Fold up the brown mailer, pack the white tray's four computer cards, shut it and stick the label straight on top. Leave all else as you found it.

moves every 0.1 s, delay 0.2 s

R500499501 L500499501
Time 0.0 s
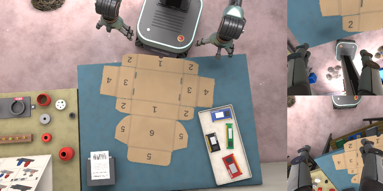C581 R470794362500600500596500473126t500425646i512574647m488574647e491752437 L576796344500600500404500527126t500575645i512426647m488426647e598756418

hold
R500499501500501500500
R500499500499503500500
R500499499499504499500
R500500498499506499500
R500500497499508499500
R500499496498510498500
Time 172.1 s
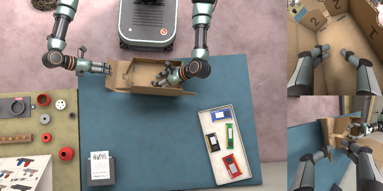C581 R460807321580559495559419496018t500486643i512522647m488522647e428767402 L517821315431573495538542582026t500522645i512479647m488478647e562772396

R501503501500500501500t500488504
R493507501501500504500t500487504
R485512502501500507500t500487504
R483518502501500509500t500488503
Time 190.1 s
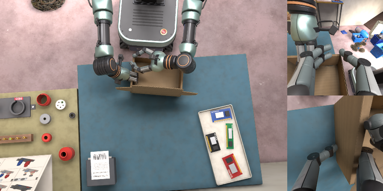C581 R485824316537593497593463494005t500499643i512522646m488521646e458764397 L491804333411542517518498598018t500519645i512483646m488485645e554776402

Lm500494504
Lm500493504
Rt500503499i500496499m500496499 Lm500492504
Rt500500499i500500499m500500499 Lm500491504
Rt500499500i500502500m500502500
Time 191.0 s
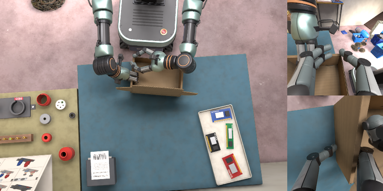C581 R486823316538593497592462494012t500496644i512525646m488525646e458764397 L492804333411542517518498598018t500519645i512483646m488485646e554776402

Ri500496500m500496500 Lm500488504
Rt500489501i500495500m500495500
Rt500487501i500495500m500495500 Lm500487504
Ri500495500m500495500
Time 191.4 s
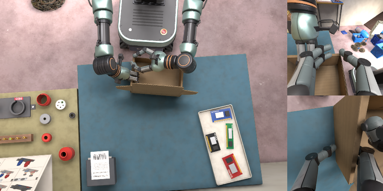C581 R486824316538593497592462494012t500494644i512524646m488523646e458764397 L492804333411542517518498598018t500519645i512483646m488484646e554776402

Rt500492501i500495500m500495500 Lm500486504
Rt500493501i500495500 L500514503
Rt500493502m500496500
Lm500486504
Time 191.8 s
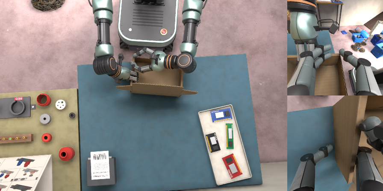C581 R486823316538593497592462494018t500484644i512519647m488519647e458763397 L492804334411542517518498598019t500519645i512483646m488483646e554776402

Rt500494502
Rt500494502i500497499m500497499 Lm500486504
R498501499t500485502i500505499m500505499 L500510502m500485504
R500500499t500482502i500506499m500507499 L500503502
R502498499t500481502i500507499m500508500 L506495501503500497500
R504498500t500484502m500504500 L517488499502500496500
R504497501i500502500 L531482498501500495500m500494501
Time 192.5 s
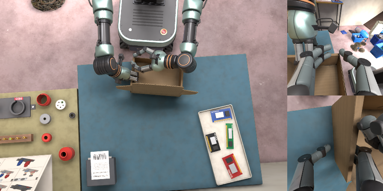C581 R487822316538593497592462494029t500476644i512523646m488523646e458763396 L492804334411543518518497598021t500519645i512483646m488478648e554776402

R505496503 L541479498500500495500m500508498
R505497503 L535484500499500496500m500512497
Rt500496501 L519492501m500511497
Rt500500501 Lm500506498
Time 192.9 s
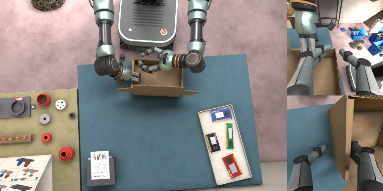C581 R488821315537593497592463494044t500464646i512526646m488525646e459763397 L507797333415549518518495598022t500519645i512483646m488476648e562777402

Rt500503500 Lm500503499
Rt500505500
Rt500506499
Rt500506499 L500499501
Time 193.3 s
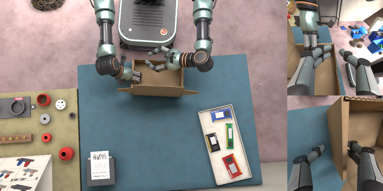C581 R488821315537593497592462494044t500465647i512526646m488525646e460763397 L508797333415549518518495598020t500519645i512483646m488481647e563777402

R501500502t500505499
hold
Rt500502500
hold
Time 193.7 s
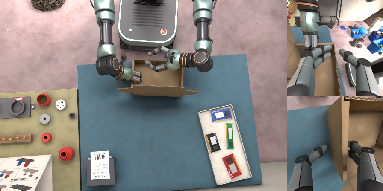C581 R489821315538593497592462494037t500472645i512526646m488525646e460763397 L508797333415549518518495598019t500519645i512483646m488482647e563777402

hold
R500497501 L500497501
R500491501e500489497 L500492501e500490497
R500483501e500481497 L500484501e500482497
R500476502e500475498 L500476502e500476497
R500472503e500475498 L500472502e500475497
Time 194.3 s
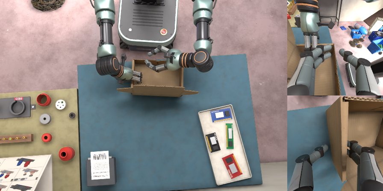C581 R489819315538593497592462494036t500473646i512526646m488525646e460760397 L508794333415549518518495598019t500519645i512483646m488482647e563774402

R500470502e500474498 L500471502e500474497
R500474501e499474497 L500474501e500475497
R500478501e499475497 L500477501e500476497
R500479502e499476497 L500479501e500477497
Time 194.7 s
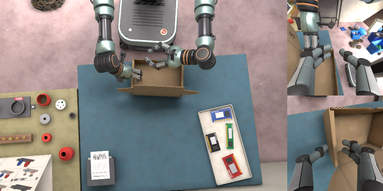C581 R489806315538593497592462494036t500473646i512526646m488525646e460751397 L508782333415549518518495598019t500519645i512483646m488482647e563764402

R499478502e499476498 L500479501e500477498
R499478502e499475498 L500478502e500476498
R499481502e499474497 L499481502e500476498
R500487502e499478497 L499487502e499481498
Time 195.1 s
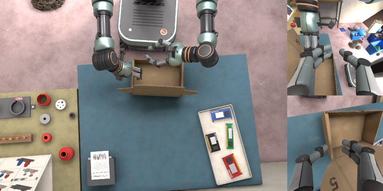C581 R489799315538593497592462494036t500473646i512526646m488525646e460742397 L508774333415549518518495598019t500519645i512483646m488482647e563755402

hold
hold
hold
L500498501500500500500
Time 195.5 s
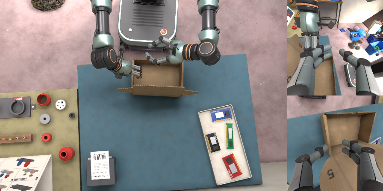C581 R489795316538593497592462494036t500473646i512526646m488525646e460737397 L508771333415549518518495598019t500519645i512483646m488482647e563751402

hold
Lt500502501i500497501m500498501
Lt500514504i500485504m500486504
L500499501t500534505i500470504m500469504
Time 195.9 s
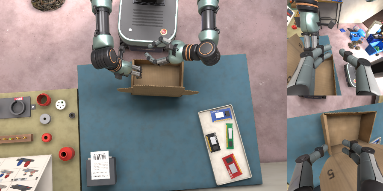C581 R489795315538593497592462494036t500473646i512526646m488525646e460737397 L508771333415549518518494598019t500519645i512483646m488482647e563751402

Lt500547500i500455501m500459502
Lt500539497i500460498m500464498
Lt500525495i500472496m500476496
Li500486496m500483496
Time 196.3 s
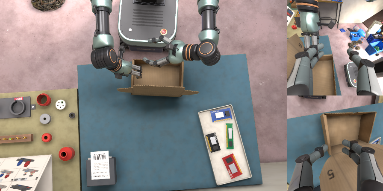C581 R489795315538593497592462494036t500473646i512526646m488525646e460737397 L508771333415549518518494598105t500563649i512440650m488443651e563751402

Lm500490497
Lt500503499
R496498506500501499500 L506500502500500499500t500493499i500506499m500507499
R487496516499504498500 L519502504498500497500t500488500i500512500m500511500
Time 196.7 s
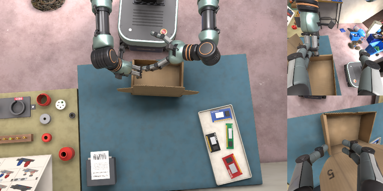C581 R489795315538593497592462494036t500473646i512526646m488525646e460737397 L508771333415549518518494598126t500574646i512427647m488427647e563751402

R480494525499507496500 L531504505497500495500t500489500i500512500m500511500
R477493531499508495500 L538505507497499493500t500491500i500511500m500511500
R472491537498509494500 L545506507496499492500t500493500i500511500m500511500
R467491542498511493500 L552508508495500491500i500511500m500511500
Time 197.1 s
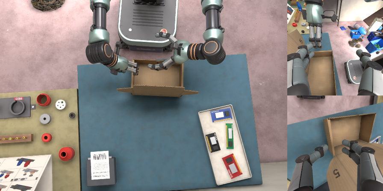C581 R482793323542591493590458487036t500473646i512526646m488525646e457749407 L519772334418555516517496599104t500562646i512440647m488440647e569752404

R465490543498511493500 L555508508495500491500t500495500i500511500m500511500
R464490543498511493500 L556508508495499490500t500494499i500511496m500511497
R464490544498512492500 L557509508495499490500t500492499i500512492m500511493
R465491544498512492500 L555509508495500490500t500492500i500513486m500512487
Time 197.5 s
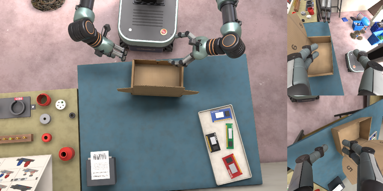C581 R468789340548586483582449475036t500473646i512526646m488525646e445762427 L542776337426567511516501599083t500554646i512454646m488454646e584753409

R465491544498511492500 L554509508495500490500t500491497i500512487m500512486
R469491538498510493500 L554510509496500490500t500491494i500510492m500511491
R481494524 L556511510496501490500t500491491i500503497m500508496
L555512511496502490500t500488487i500504499m500502499
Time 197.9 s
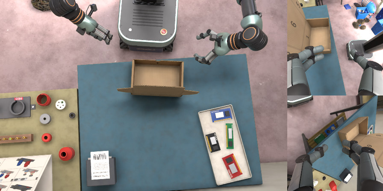C581 R454785357553580472571440464036t500473646i512526646m488525646e421763449 L565781340436577506516505599056t500543643i512470631m488470632e599751415

L556514511496502490500t500489489m500503499
L554515511497502490500t500492494i500503500
L553515513498504490500t500494498m500502500
L552514515498505489500t500503504i500503499m500503499
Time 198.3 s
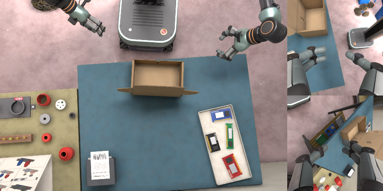C581 R453785359554579471570439463036t500473646i512526646m488525646e417762452 L585786344446584503519508598040t500531630i512473631m488473631e612747421

L552515516498505489500t500507503i500501500m500501500
L552516516497504489500t500498499
L553516515497504489500
L552516515498505489500m500499500
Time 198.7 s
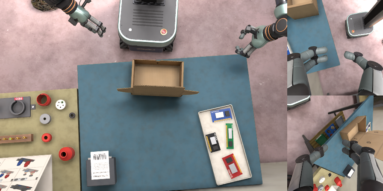C581 R453785359554579471570439463036t500473646i512526646m488525646e417762452 L607793350459591504526507596040t500533633i512475630m488476630e621742427

L551516515498505489500
L551516516498505489500
L551515515498504489500
L552516516498504489500
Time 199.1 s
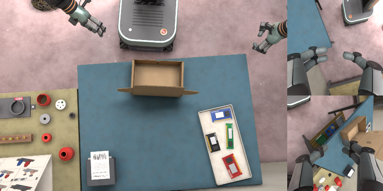C581 R453785359554579471570439463036t500473646i512526646m488525646e417762452 L629800356474596503534506594034t500527630i512475631m488475630e627737432

L552516516498505489500
L551516515498505489500
L551516515498505489500
L546514514498504490500
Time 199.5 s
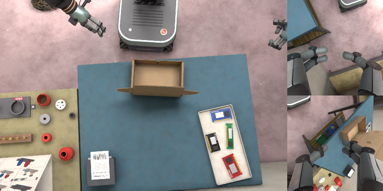C581 R453785359554579471570439463036t500473646i512526646m488525646e417762452 L651807362489599502541503591034t500526630i512475631m488475630e629734434

L527507508
L508501503499501497500
L499499501
hold
